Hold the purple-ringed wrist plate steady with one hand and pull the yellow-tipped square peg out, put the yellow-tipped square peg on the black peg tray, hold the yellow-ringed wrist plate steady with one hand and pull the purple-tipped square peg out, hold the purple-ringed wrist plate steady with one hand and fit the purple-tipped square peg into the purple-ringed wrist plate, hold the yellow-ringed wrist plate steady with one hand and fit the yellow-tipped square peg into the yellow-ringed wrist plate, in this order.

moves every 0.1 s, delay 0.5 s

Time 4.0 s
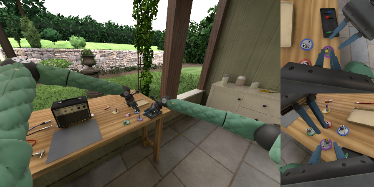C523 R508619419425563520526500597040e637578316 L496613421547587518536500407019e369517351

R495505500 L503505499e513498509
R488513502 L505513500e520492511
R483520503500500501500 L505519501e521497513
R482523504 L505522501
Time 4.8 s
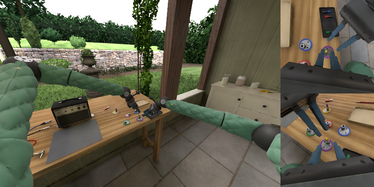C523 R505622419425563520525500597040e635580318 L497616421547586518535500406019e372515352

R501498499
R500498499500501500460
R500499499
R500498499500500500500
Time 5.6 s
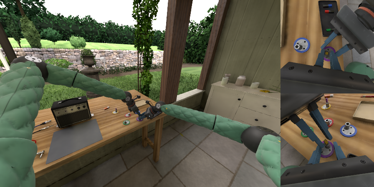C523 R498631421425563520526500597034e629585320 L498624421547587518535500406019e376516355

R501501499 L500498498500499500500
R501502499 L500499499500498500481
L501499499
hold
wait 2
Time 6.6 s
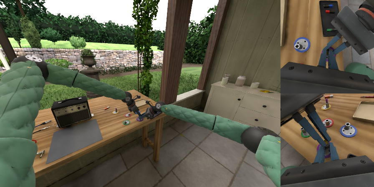C523 R498631421424562520526500597017e629586320 L498624422547586519537500407007e376515355

L501485498
L501482498
L501480498
R501501499 L500479499
R501500499 L500483499
R501499498500500499523 L500488499
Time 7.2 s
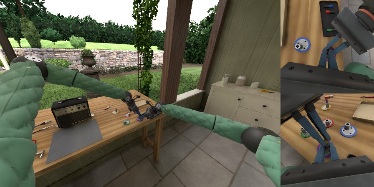C523 R498631421424562520526500597017e629586320 L498623422547587518537500407007e376515355

L501493499
R500498499
hold
hold
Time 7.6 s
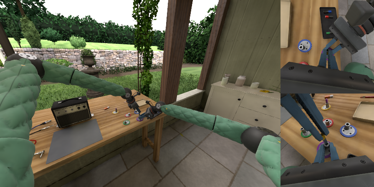C523 R498631421424562520526500597017e629586320 L498615422547586519537500407007e374513353

hold
R506490497
R512480496
R520469496
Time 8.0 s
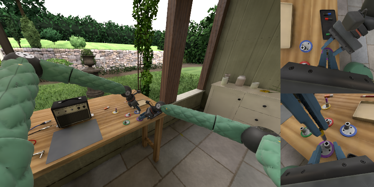C523 R498631421425562520526500597040e629585320 L498613421547587518537500407007e374512352

R527464496500499500500e514489492 L502497499
R538471501500498501500e515497490 L509496502500499500500
R546481507500496502500e513508489 L518496507500497501500
R553492511500496502500e511514490 L529496513500496501500
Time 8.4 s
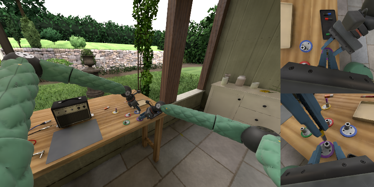C523 R499630421425563520526500597040e630585320 L498613421547586519537500407007e374512352

R554496511500496502500 L538495517500494500500
R550501510500496502500 L541498518500494500500
R546503510501496502500 L541500518501494500500
R538504508501496501500 L534501515501494500500
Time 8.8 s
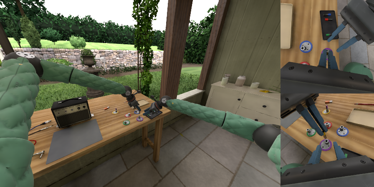C523 R510618420424562519525500597040e638579316 L500613422547586519538500407007e375511353

R531504506500497500500 L527502512500495500500
R522503504500498500500 L519501508500497499500
R514502502 L512501505
R508500500 L506500501501499500500
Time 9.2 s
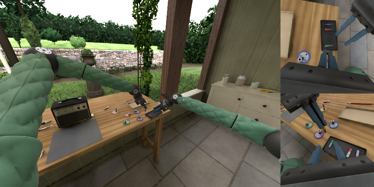C523 R531616425421560515519501598040e643583310 L514611429544587521544500410007e391506359

hold
hold
L500498499
hold
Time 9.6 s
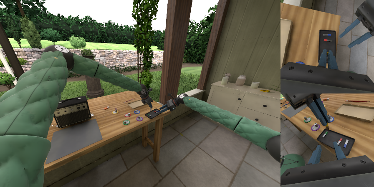C523 R544618428420559511514500599040e644587308 L525613435543587524550499413007e404505364

R500499499
hold
L501498498
hold
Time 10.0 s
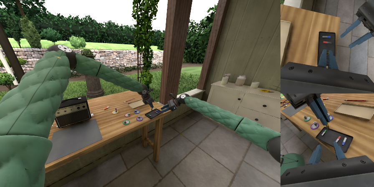C523 R546618429420559511514500599040e645587307 L527613436543587525551500414007e407504364

hold
L504505503
L507512506
L507519506
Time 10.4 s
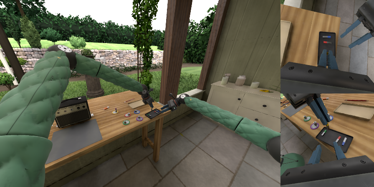C523 R546619429420559511514500599040e645587307 L527613436543587525551500414007e407504364

L505520504
L503517501
L501510499
L500504498
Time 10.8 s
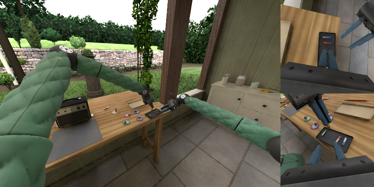C523 R546618429420559511514500599040e645587308 L528615437543587525551500414007e408505365

L500500498500500500515
L501499498
hold
hold
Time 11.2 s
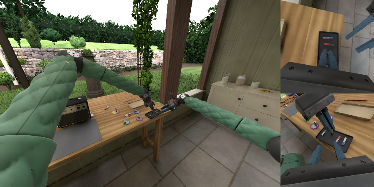C523 R546619429420559511514500599040e645587307 L529623438543587525551500414007e412509368

R500498499
hold
hold
hold
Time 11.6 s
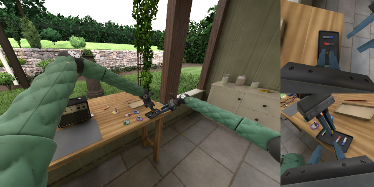C523 R546619429420559511514500599040e645587307 L529624439543587525551500414022e412510369

L501489499
R499498499 L499480499
R490497500 L488472499500499500500
R478495502 L475471500
R463494505 L461476502500498500500
R453493507e469499524 L452487503500497500500e467506491
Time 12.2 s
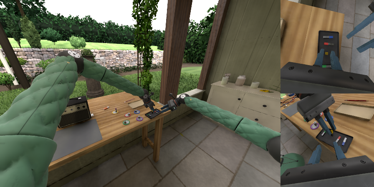C523 R546619429420559511514500599040e645587308 L529624438543587525551500414022e412510368

R448494508e465498526 L448492503500497500500
R446493508500500501500e462500526 L448493503500497500497
R446495508e460502525 L449494502500498500500
R445495508 L449495502500498500497
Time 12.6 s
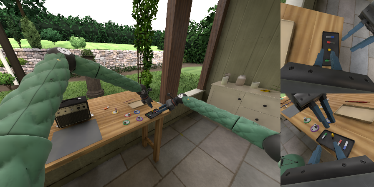C523 R540618430420559511514500599040e642587309 L522613439543587526552500414022e404507365

R444496508501500500500 L448496502500497501500
R445497507 L449497502500497501500
R446498507 L450498502500497500500
R446499508 L449499503501497500500
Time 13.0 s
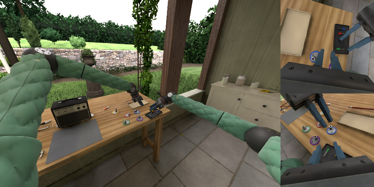C523 R518616434420559511514501599040e632585318 L501611440542587527555499417022e387507358

R446500508 L448500503500497501500
R446501508 L449501502500497501500
R447502507 L452501502
R450502506e446500513 L456502502500498500500
